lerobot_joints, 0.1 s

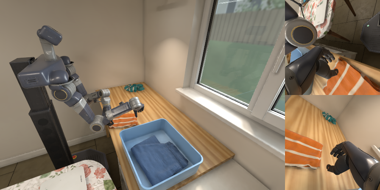R joints 17 34 5 84 45 -102 -63, 529 -215 922, 9 15 -98, 52 84 17, 38, tips 15 20 124, 21 73 126, 4 73 125, -12 74 122, -27 75 109. L joints -31 26 -25 92 27 -92 -70, 324 -149 859, 38 1 -92, 56 80 24, 34, tips 15 -22 125, 21 -72 125, 4 -71 126, -13 -71 121, -27 -74 110. Torso joints 593. Base. Camera 208 -1024 1542, 37 81 -46, 91 -42 0
{"right_j1.pos": 16.7, "right_j2.pos": 33.6, "right_j3.pos": 4.6, "right_j4.pos": 83.8, "right_j5.pos": 44.5, "right_j6.pos": -101.6, "right_j7.pos": -63.2, "right_grip.pos": 40, "right_thumb_x.pos": 15.0, "right_thumb_y.pos": 20.1, "right_thumb_z.pos": 124.2, "right_index_x.pos": 20.8, "right_index_y.pos": 73.5, "right_index_z.pos": 125.6, "right_middle_x.pos": 3.7, "right_middle_y.pos": 73.1, "right_middle_z.pos": 124.9, "right_ring_x.pos": -12.4, "right_ring_y.pos": 73.7, "right_ring_z.pos": 121.6, "right_little_x.pos": -27.2, "right_little_y.pos": 75.5, "right_little_z.pos": 109.4, "left_j1.pos": -31.1, "left_j2.pos": 26.3, "left_j3.pos": -24.8, "left_j4.pos": 91.8, "left_j5.pos": 27.3, "left_j6.pos": -91.8, "left_j7.pos": -70.2, "left_grip.pos": 36, "left_thumb_x.pos": 15.1, "left_thumb_y.pos": -22.4, "left_thumb_z.pos": 124.7, "left_index_x.pos": 21.2, "left_index_y.pos": -71.6, "left_index_z.pos": 125.4, "left_middle_x.pos": 4.0, "left_middle_y.pos": -71.5, "left_middle_z.pos": 125.7, "left_ring_x.pos": -13.0, "left_ring_y.pos": -71.4, "left_ring_z.pos": 121.2, "left_little_x.pos": -27.5, "left_little_y.pos": -73.5, "left_little_z.pos": 109.6, "t1.pos": 592.5, "forward.pos": 0.0, "left.pos": 0.0, "turn_left.pos": 0.0}

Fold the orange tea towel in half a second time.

{"right_j1.pos": 16.7, "right_j2.pos": 33.6, "right_j3.pos": 4.6, "right_j4.pos": 83.8, "right_j5.pos": 44.5, "right_j6.pos": -101.6, "right_j7.pos": -63.2, "right_grip.pos": 40, "right_thumb_x.pos": 15.1, "right_thumb_y.pos": 19.6, "right_thumb_z.pos": 124.2, "right_index_x.pos": 21.1, "right_index_y.pos": 74.3, "right_index_z.pos": 125.3, "right_middle_x.pos": 3.7, "right_middle_y.pos": 72.9, "right_middle_z.pos": 124.8, "right_ring_x.pos": -12.8, "right_ring_y.pos": 73.4, "right_ring_z.pos": 121.9, "right_little_x.pos": -27.1, "right_little_y.pos": 75.5, "right_little_z.pos": 109.4, "left_j1.pos": -31.8, "left_j2.pos": 27.6, "left_j3.pos": -23.3, "left_j4.pos": 92.7, "left_j5.pos": 27.1, "left_j6.pos": -93.6, "left_j7.pos": -63.2, "left_grip.pos": 35, "left_thumb_x.pos": 15.0, "left_thumb_y.pos": -22.5, "left_thumb_z.pos": 124.7, "left_index_x.pos": 21.1, "left_index_y.pos": -72.4, "left_index_z.pos": 125.4, "left_middle_x.pos": 4.0, "left_middle_y.pos": -71.6, "left_middle_z.pos": 125.8, "left_ring_x.pos": -13.0, "left_ring_y.pos": -71.4, "left_ring_z.pos": 121.2, "left_little_x.pos": -27.4, "left_little_y.pos": -73.7, "left_little_z.pos": 109.6, "t1.pos": 592.5, "forward.pos": -0.1, "left.pos": 0.0, "turn_left.pos": 0.0}
